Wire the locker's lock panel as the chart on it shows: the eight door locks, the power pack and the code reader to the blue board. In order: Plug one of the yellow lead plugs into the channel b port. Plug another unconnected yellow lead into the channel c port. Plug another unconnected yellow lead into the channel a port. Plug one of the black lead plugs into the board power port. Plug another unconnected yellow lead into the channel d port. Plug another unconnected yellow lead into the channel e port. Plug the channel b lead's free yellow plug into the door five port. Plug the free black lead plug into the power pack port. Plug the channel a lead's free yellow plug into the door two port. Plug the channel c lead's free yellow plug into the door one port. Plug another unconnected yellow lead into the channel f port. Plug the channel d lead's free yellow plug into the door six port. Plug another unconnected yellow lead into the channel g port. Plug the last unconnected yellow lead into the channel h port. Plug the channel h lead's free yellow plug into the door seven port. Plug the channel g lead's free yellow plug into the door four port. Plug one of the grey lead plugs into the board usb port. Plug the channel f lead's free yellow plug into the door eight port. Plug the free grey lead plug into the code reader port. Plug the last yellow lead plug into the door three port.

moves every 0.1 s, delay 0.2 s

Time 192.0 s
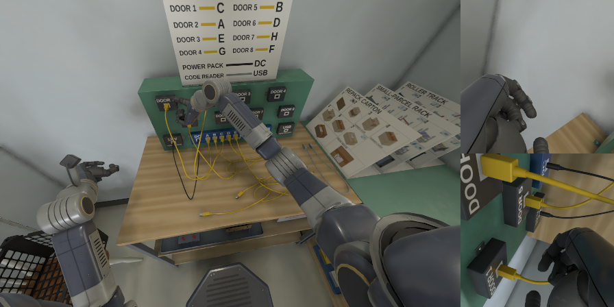C549 R446579379408503538506600506014t518526607i517567608m507544574r490541566l479539559e540592315 L390606331518552583597503477014t517474607i517432608m507456574r490460566l479461559e430634229 E491548

R555472479501503496500e531499500
R558479479501503495500e533501497
R560486479501503494500e534501495
R561495479502503493500e535505491
R562503480502503492500e535509486
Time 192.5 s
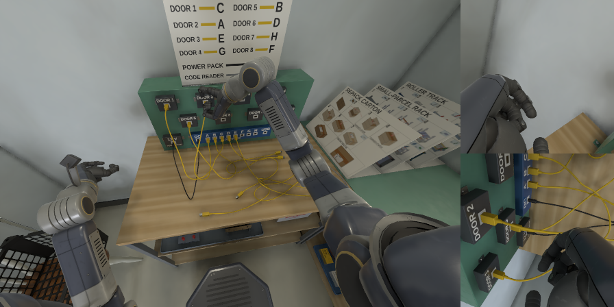C549 R477567368411510545514599506014t518527607i517567608m507544574r490541566l479539559e558592314 L390606331518552583597503477014t517474607i517432608m507456574r490460566l479461559e430634229 E491548

R562509481502503491500e534511483
R560514481502503491500e533513479
R559520482501503490500e532515475
R558524483501503489500e529517471
R556527484502503488500e530517466
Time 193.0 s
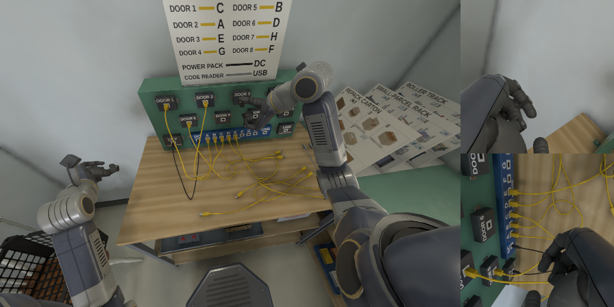C549 R513575357418524551533594509014t518527607i517567608m507544574r490541566l479539559e576599303 L390606331518552583597503477014t517474607i517432608m507456574r490460566l479461559e430634229 E491548

R555529484502503487500e536512460
R555530484502503487500e539507454
R555531484502503487500e529510452
R554532484501503486500e522510451
R552532485501503485500e517508450
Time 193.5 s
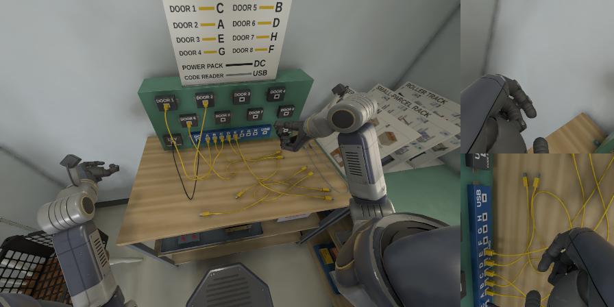C549 R541590350427538557553584510014t518527607i517567608m507544574r490541566l479539559e594607280 L389606331518552583597503477014t517474607i517432608m507456574r490460566l479461559e429634229 E491548

R553530485502504484500e508511451
R554529484502504484500e499515452
R554528483502504483500e491517456
R555525483502504482500e485517459
R552521484502504482500e477519467
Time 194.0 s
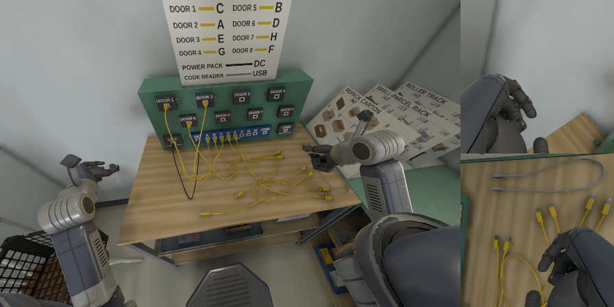C549 R572608342445555563576565509014t518527607i517567608m507544574r490541566l479539559e596615252 L389606332518553583597503477014t517474607i517432608m507456574r490460566l479461559e429634229 E491548

R546517486501504484500e468523480
R536513488501503487500e466522492
R524509492501502491500e472517498
R513504495500502495500e483510501
R506501497500501498500
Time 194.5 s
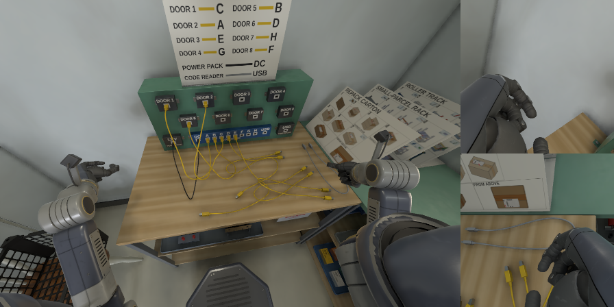C549 R595618335465566567590543506014t518527607i517567608m507544574r490541566l479539559e581626242 L389606332518553583597503478014t517474607i517432608m507456574r490460566l479461559e429634229 E491548

hold
hold
hold
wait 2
R498499500
hold
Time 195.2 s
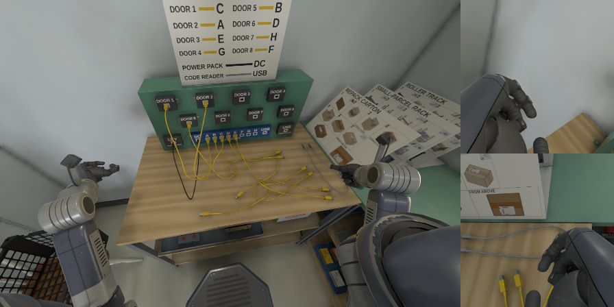C549 R597618335466566567591541505014t518527607i517567608m507544574r490541566l479539559e579627242 L389606332518553583597503477014t517474607i517432608m507456574r490460566l479461559e430634229 E491548

R499500500
hold
hold
hold
B501496508
B504488525
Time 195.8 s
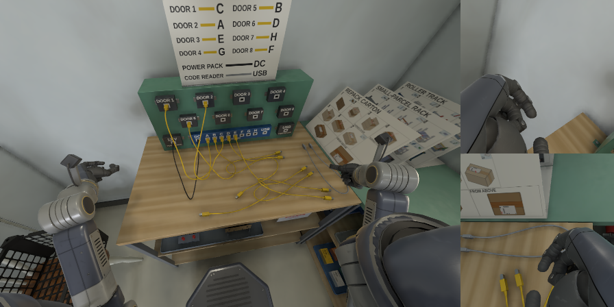C549 R596618335466566567591541505014t518527607i517567608m507544574r490541566l479539559e579627242 L389606332518553583597503477014t517474607i517432608m507456574r490460566l479461559e430634229 E491548

B507479542
B509474551
B509474551
B508478543
R498498498 B505486527
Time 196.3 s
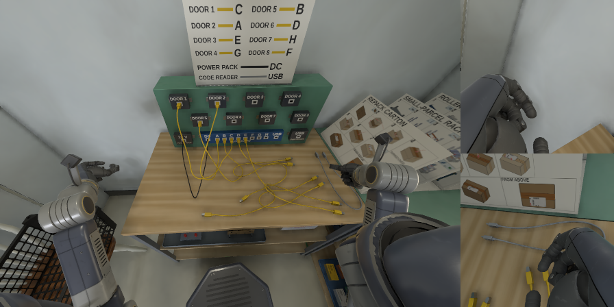C549 R596619335466566567591542505014t518527607i517567608m507544574r490541566l479539559e577627240 L389606332518553583597503477014t517474607i517432608m507456574r490460566l479461559e427634229 E491548

hold
hold
hold
hold
hold
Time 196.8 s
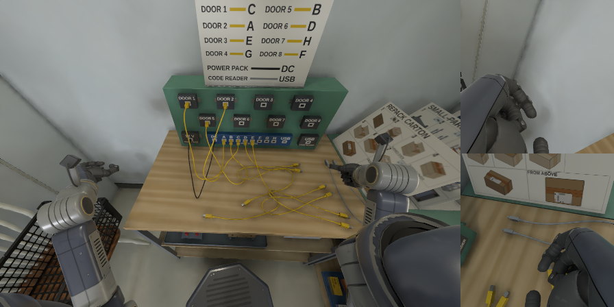C549 R596618335466566567591541505014t518527607i517567608m507544574r490541566l479539559e579627242 L389607332518552583597503478014t517474607i517432608m507456574r490460566l479461559e430634229 E491548

hold
hold
hold
R500502493500496497500t500502500i500498500e487506498
R501506486500490493500t500503499i501497499e471512495
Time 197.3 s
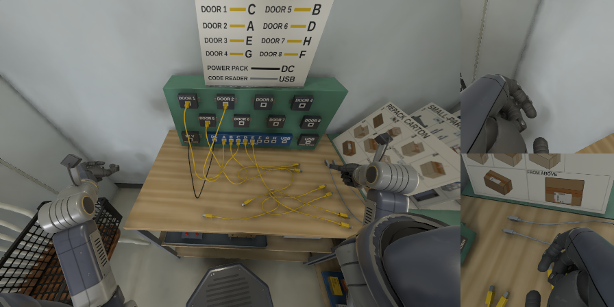C549 R596619335466567566591541506014t518527607i517567608m507544574r490541566l479539559e579627242 L389606332518553583597503477014t517474607i517432608m507456574r490460566l479461559e430634229 E491548

R502510478500484489500t500501500i500499500e451518498
R502514472499480486500t500504499i501496499m500500499r500500499l500500499e437518505
R501517467499477484500t500499500i500501500m500500501r500499500l501500500e435513510
R501518464499475482500t500499500
R502519463499474481500i499502501r500500501l500500501
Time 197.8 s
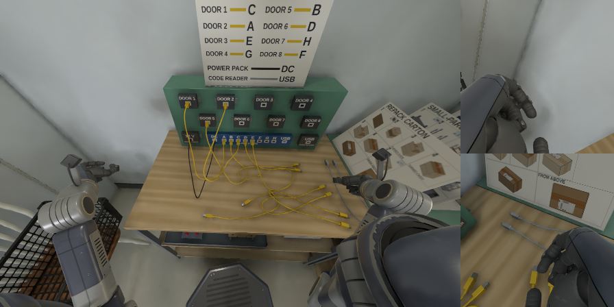C549 R597625322462574555592522534009t518530606i518564607m507544573r490540566l479539559e552635243 L389607332518553583597503478014t517474607i517432608m507456574r490460566l479461559e430634229 E491548

R503520460499471480500
R502523457499468478500
R502525458499468478500
R504527461499470478500
R506528469499474482500
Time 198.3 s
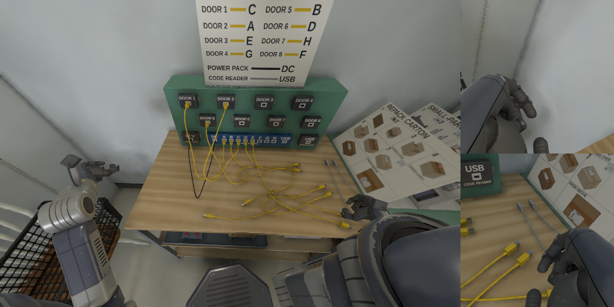C549 R599639297471590533557489581012t518528606i517566608m507544575r490540567l478539560e535634248 L389606332518552583597503477014t517474607i517432608m507456574r490460566l479461559e430634229 E491548

R506526481499481487500
R507521491499488492500e503500496
R506515499499495496500e503500495
R504509502
hold
